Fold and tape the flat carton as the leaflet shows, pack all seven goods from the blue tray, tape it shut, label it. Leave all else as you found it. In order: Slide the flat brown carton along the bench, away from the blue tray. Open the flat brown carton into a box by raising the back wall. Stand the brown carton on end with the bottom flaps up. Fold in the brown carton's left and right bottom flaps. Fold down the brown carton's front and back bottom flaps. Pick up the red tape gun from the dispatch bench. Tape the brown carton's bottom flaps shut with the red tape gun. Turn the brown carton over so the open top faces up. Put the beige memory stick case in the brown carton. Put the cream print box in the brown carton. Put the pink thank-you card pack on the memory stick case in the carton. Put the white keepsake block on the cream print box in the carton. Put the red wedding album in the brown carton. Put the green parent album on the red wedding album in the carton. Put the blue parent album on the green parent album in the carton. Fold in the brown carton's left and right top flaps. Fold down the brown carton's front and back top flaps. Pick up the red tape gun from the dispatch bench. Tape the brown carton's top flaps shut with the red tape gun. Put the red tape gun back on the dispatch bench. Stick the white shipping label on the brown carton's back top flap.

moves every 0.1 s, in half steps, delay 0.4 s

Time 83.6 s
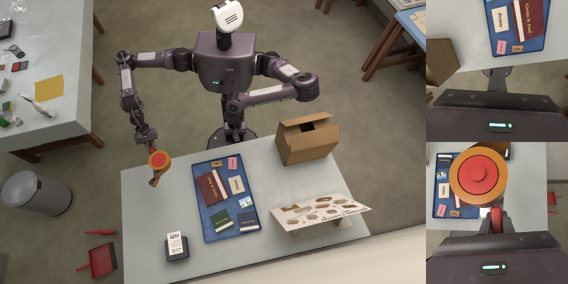C563 R391782384514587452404500471022e362718488 L503781398500600500400500503000e570687400

B464562486
B464562486
B463563486
B463563486
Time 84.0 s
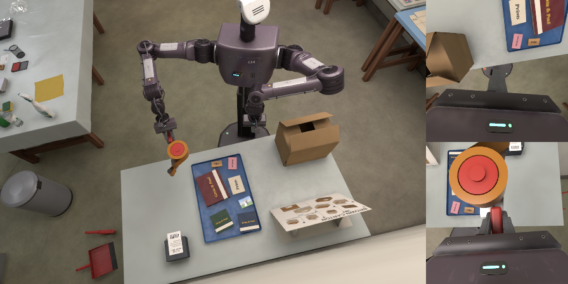C563 R416782398512587452403500475022e390718503 L527781408500600500400500507000e594687407

B463564486
B464563486
B463563486
B464562486
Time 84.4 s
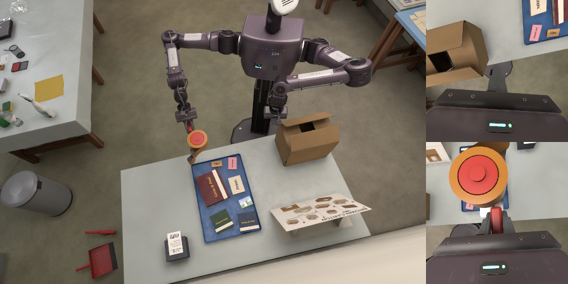C563 R442782412510587451402500479022e421718518 L554781417500600500401500511000e621687413

B464562486
B465561486
B465559487
B466557487
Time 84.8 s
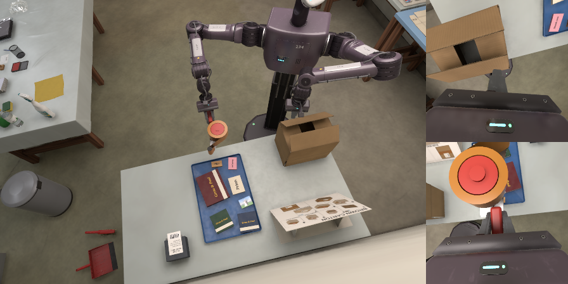C563 R470782426508587451401500484022e453718532 L582781425500600500401500516000e648687419

B468556488
B469554488
B470552488
B471549489
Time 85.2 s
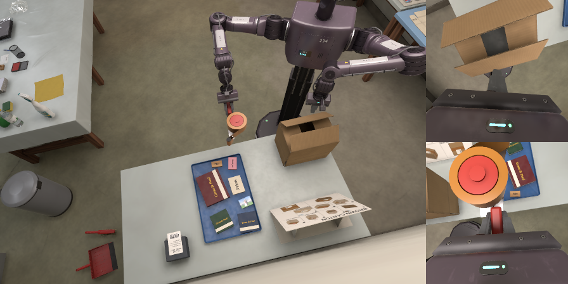C563 R497782437506587451401500488022e485718545 L608781432500600500402500520000e675687423

B473547490
B474544490
B476541490
B477538491
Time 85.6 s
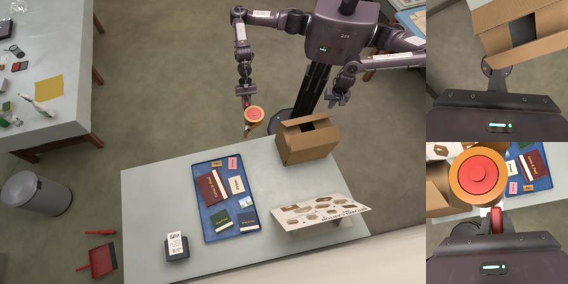C563 R521782446504587450400500491022e513718554 L632781437500600500403500523000e698687425

B479535492
B481531493
B484528494
B486525495
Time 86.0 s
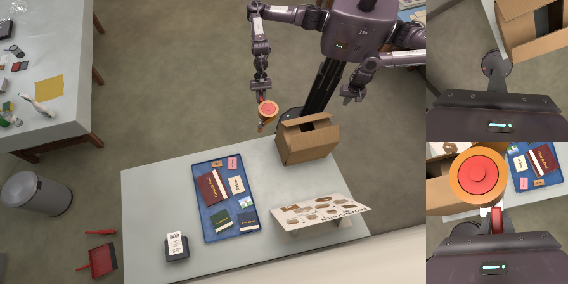C563 R540782453503587450400500495022e537718561 L652781441500600500404500526000e718687427

B488521495
B490517496
B492513497
B494510498
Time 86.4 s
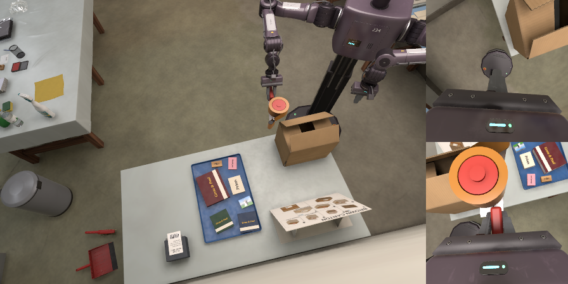C563 R555782458501587450400500497022e554718566 L665781443500600500404500528000e732687428

B496506499
hold
hold
hold
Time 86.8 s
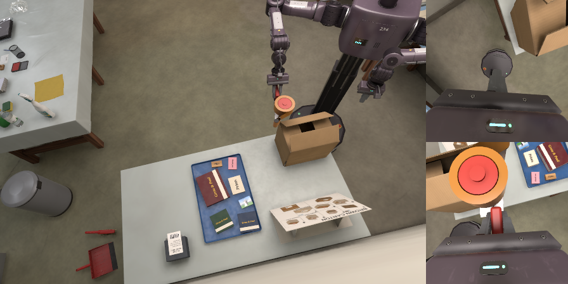C563 R562782460501587450400500498022e564718569 L673781444500600500404500529000e740687428

hold
hold
hold
R489482485495522485500 L484494503503490503540
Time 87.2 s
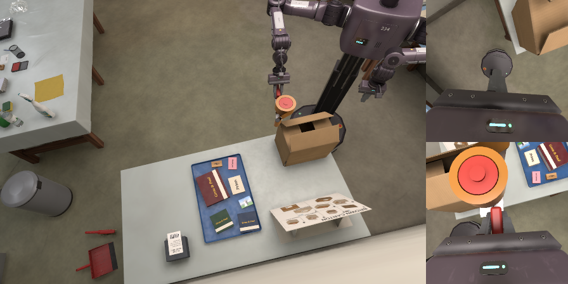C563 R563782460501587450400500498022e565718569 L673781444500600500404500530000e742687428

R468470469492542471500 L458488502506478506540
R461466460491548467500 L449488498507474508540
R463466460491548467500 L451490498508474510540
R472464461490548465500 L459488497510476509540
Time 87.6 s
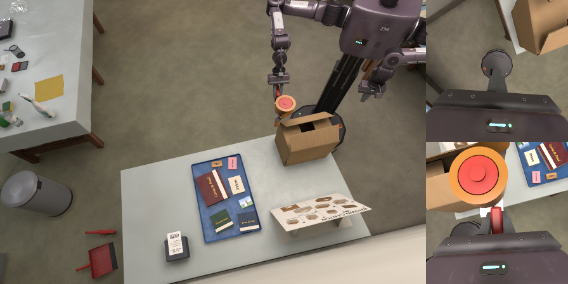C563 R562782460501587450400501500022e565718569 L673781444500600500404500529000e742687428

R480460460490546465500 L465486497509476508540
R485458461492546465500 L469488496509476508540
R485458461492546465500 L470488491509476508540
R484460459492544463500 L468488488509476508540
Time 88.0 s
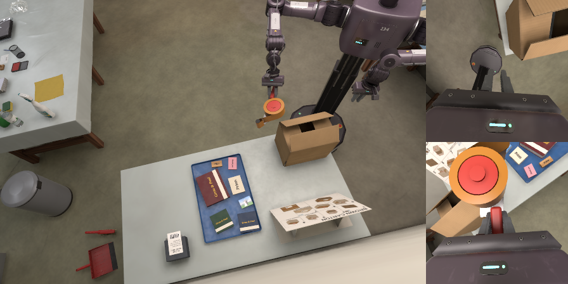C563 R553776451503583445411527536022e564716564 L661779443493600506401493509023e738689427

R484460459491542461500 L468488488511476507536
R486460458493544460500 L468488488511476507500
R488456460493544462500e498486465 L471488489511476507500
R491454461493542460500 L473486488511476507500
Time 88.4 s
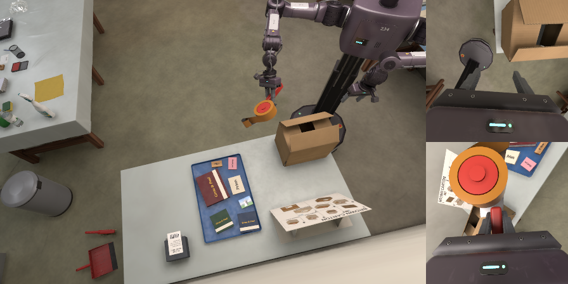C563 R549768441505580440440551562022e563714558 L653776441487599511401488490081e736691426

R493452460493540460500 L472484486511476507500
R493456462495538460500 L472486486513476506500
R493454460494538458500 L473488484513476506500e491508499
R493454462494538458500 L473486484513476506500
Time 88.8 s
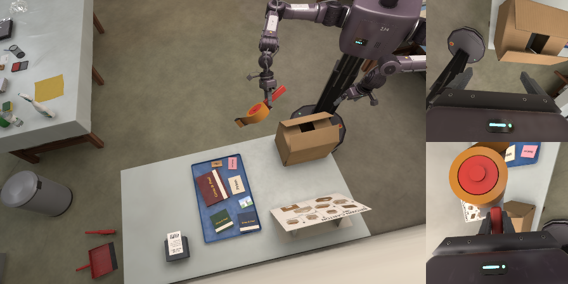C563 R545760432509575435482566573022e562712551 L646774438480597516406485471110e735694425

R498452463496538457500 L473484484513476506500
R498452463495536455500 L475486483513476506500
R500452464495534455500 L477486482515476506500
R500452464497534454500 L478486480515476506500
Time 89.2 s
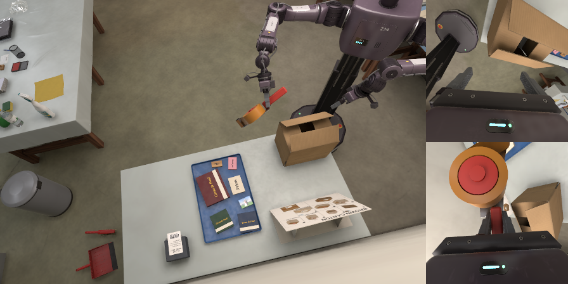C563 R542751422513569429527566570022e562710543 L639771434472594521414485452110e734696424

R503454465497534454500 L479488482514478504500
R504466467497532454500 L479496482514478504500
R502476470497528454500 L481508481514478504500
R503492472500526456500 L483522481513480506500
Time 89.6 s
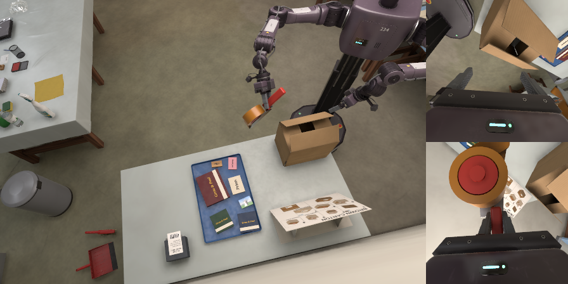C563 R541741414517563424567550556022e563710536 L632768430464590525425488435110e733699423

R505506473500524456500 L485536480512480504500
R508514474500524458500e507518472 L487544479514480504500
R505514477500522462500e507516477 L488542483512482504500
R504506488499514477500 L495524491
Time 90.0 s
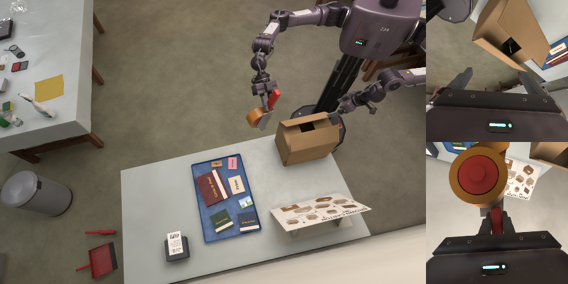C563 R541735406520555419591520537022e564711529 L627769425457586528437494422110e732703422

L502506499503496501500
R506496506
hold
hold
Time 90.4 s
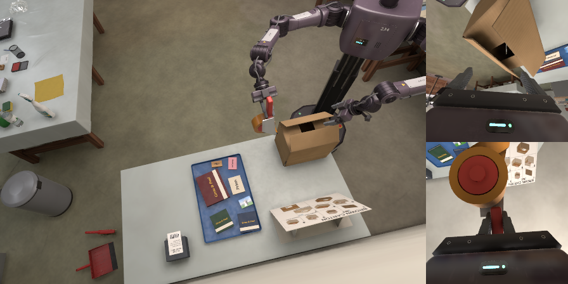C563 R541739400523549416597490521022e564715525 L623778421451582529449500414110e731711421

R505496502503500501500
L504500501
L506500500
L507498502
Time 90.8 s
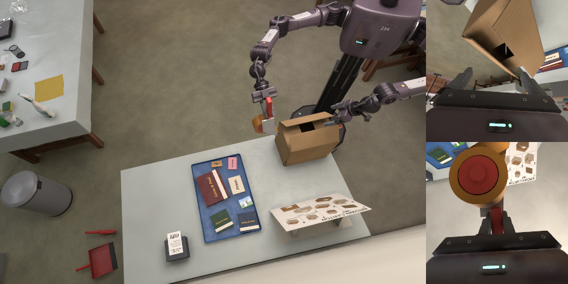C563 R541739400522549416597489520022e564716525 L623778421451582529449500414110e731712421

hold
hold
hold
R504534499505498496500 L503530501
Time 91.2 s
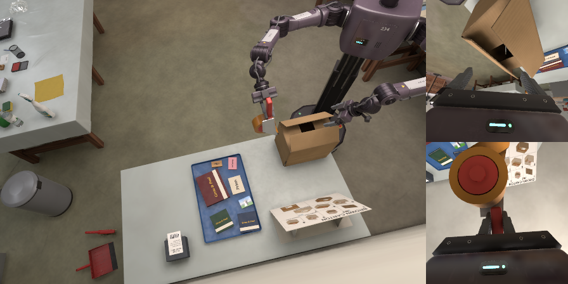C563 R541739400522550416598489520022e564715524 L623778420451582529449500414110e731712421

R502572493509498490500 L501562502
R499588492509500489500 L501574502
R498580494509500489500 L500566500
R501574502507500489500 L501560504498500501500
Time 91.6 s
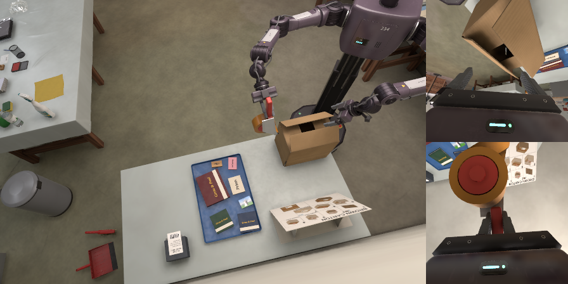C563 R541739400523550416597489520022e564715524 L623779421450582529449500414110e731712421

R504564507503500490500 L504554505
R505562509503500490500 L506552504
R506562506502500489500e523522456 L507552502e482520504
R509560501502500489500e524522458 L506544500
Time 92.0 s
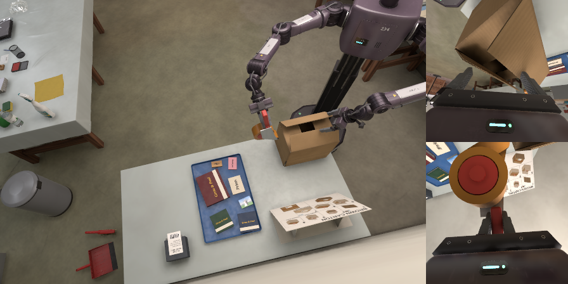C563 R539759397528554421596478520022e567720517 L622795420451582529449500414110e729719421

R509558501503500490500 L506534498
R511554502503500490500 L506528498
R512548504503502490500 L506526500
R511526507 L506520500
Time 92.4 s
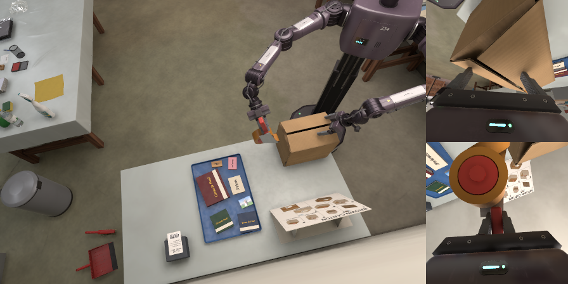C563 R539774398533552422593470519022e570725511 L622805421450582529449499414110e728725421

R507506508499500498500
hold
R508496504 L505510502
R511494502
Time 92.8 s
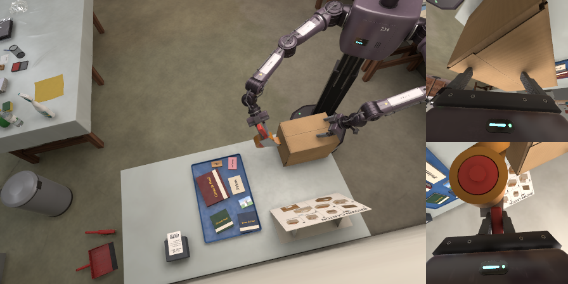C563 R540786398536552423591463518022e574730504 L622809421450581529449499414109e727727421

R522496503
R532500506
R538500506
R536496507
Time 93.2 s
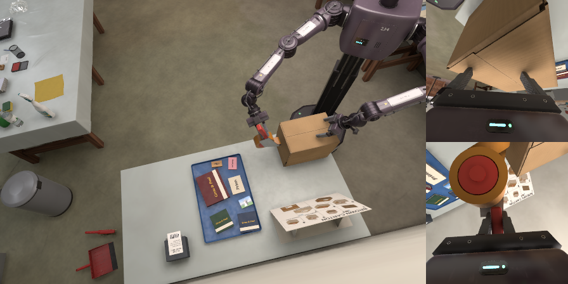C563 R540786398537551422591463519022e575731504 L622809421450582529449500414109e727727421

R525494504
hold
hold
R518480502
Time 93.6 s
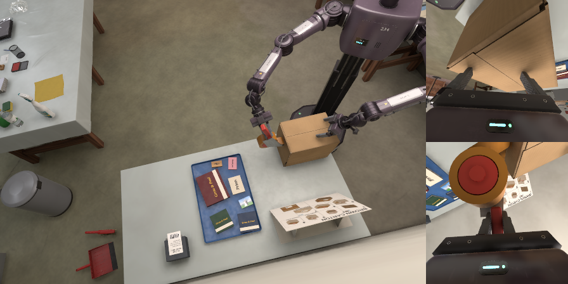C563 R545786398536551422592464518022e571733510 L622809421450582530449500414109e726727422

R520462504
R520454504500498494500
R518454504501498496500
R516454503500498500500
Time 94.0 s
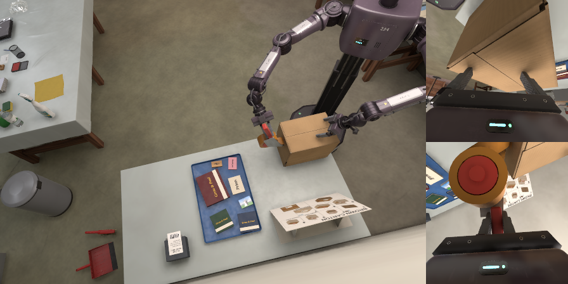C563 R546786399535552422592466518022e570734514 L622810421450582530449500414109e726727421

R513454502499498503500
R518458502498500507500
R525462506497500510500
R535470509498500511500
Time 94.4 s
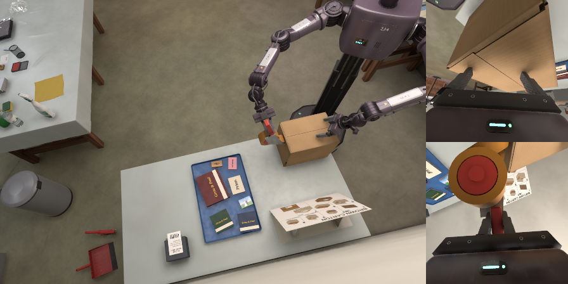C563 R548777399534552422593468519022e568732517 L622810421450582530449500414109e727727421

R541478509498500511500
R546490510498498511500
R552502510499498509500
R561508511500498506500
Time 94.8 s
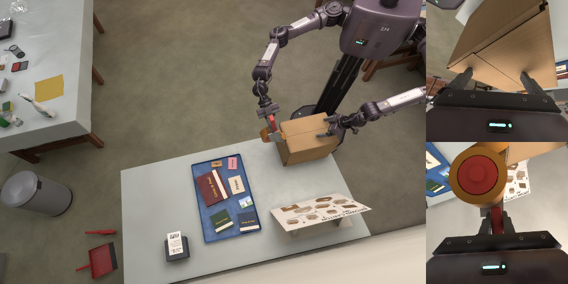C563 R551769399530553421595475519022e566730522 L622810421450582530449500414109e726727422

R568508513500498506500
R568512515502498506500
R568514515506496504500
R568516513506496504500
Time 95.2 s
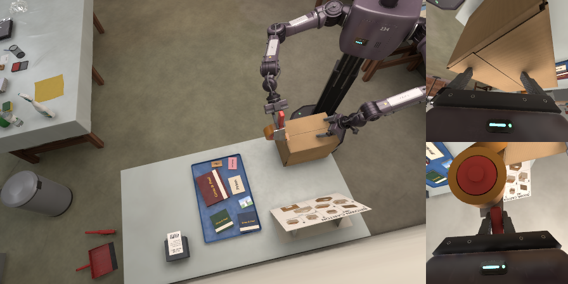C563 R559766401522554419598489519023e564732530 L622810421450582530449500414109e726727421

R566514513503498503500
R566512513503498503500
R566510513503498503500e501498496
R565508512503498503500
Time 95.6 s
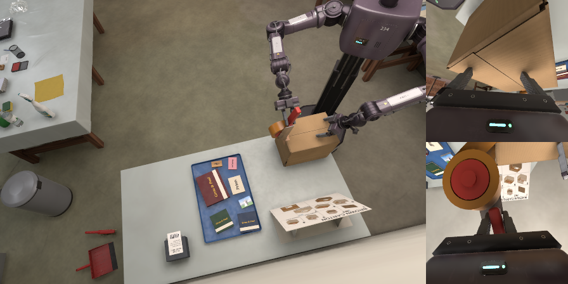C563 R571765403516554417598501519027e563733536 L622810421450582530449500414109e726727422

R563506512501500504500
R565506512501500504500
R557510512501500508500
R555512513501500510500
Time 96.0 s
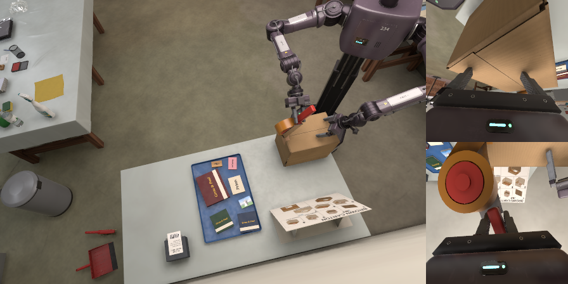C563 R583765406510554416597512520030e563733538 L622810421450582530449500414110e726727422

R550510510501500510500 L507506496
R534510505 L506490481
L506474462
R503508501502500499500 L501474434
